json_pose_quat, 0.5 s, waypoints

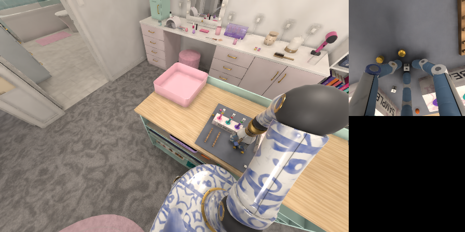R 438 10 26, 1 0 -100, 79 61 0, 26, tips 0 -21 147, 18 11 147, -18 10 147. Base. Camera -1 190 716, 47 31 -83, 55 -83 0
{"arm": {"position": [0.438, 0.010, 0.026], "rotation": [0.003, 0.443, 0.897, 0.000], "gripper": 0.026, "thumb": [0.000, -0.021, 0.147], "index": [0.018, 0.011, 0.147], "middle": [-0.018, 0.010, 0.147]}, "base": [0.000, 0.000, 0.000]}

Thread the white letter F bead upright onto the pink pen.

{"arm": {"gripper": 0.000, "thumb": [0.000, -0.011, 0.147], "index": [0.010, 0.006, 0.147], "middle": [-0.009, 0.005, 0.147]}}
